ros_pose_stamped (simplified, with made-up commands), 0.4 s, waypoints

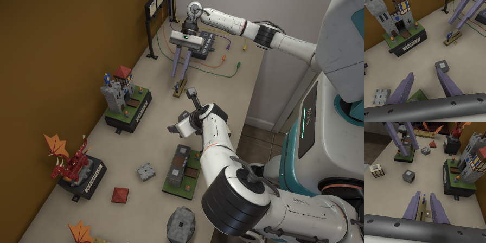R 591 -225 950, 3 72 -70, 100 -4 0, 29. L 510 -5 953, 48 -31 -82, -54 -84 0, 69. Base. Camera 349 446 1715, 17 -51 -84, -95 -31 0
right_pose: {position: {x: 0.5914, y: -0.2252, z: 0.9505}, orientation: {x: -0.663, y: -0.639, z: -0.283, w: 0.269}}
right_gripper: {position: 0.0289}
left_pose: {position: {x: 0.5103, y: -0.0047, z: 0.9525}, orientation: {x: 0.916, y: -0.267, z: 0.289, w: 0.085}}
left_gripper: {position: 0.0685}
base: {forward: 0.0000, left: 0.0000, turn_left: 0.000}

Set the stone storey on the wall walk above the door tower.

right_pose: {position: {x: 0.5915, y: -0.2253, z: 0.9504}, orientation: {x: -0.663, y: -0.639, z: -0.283, w: 0.269}}
left_pose: {position: {x: 0.5133, y: -0.0289, z: 0.9441}, orientation: {x: 0.836, y: -0.460, z: 0.263, w: 0.145}}
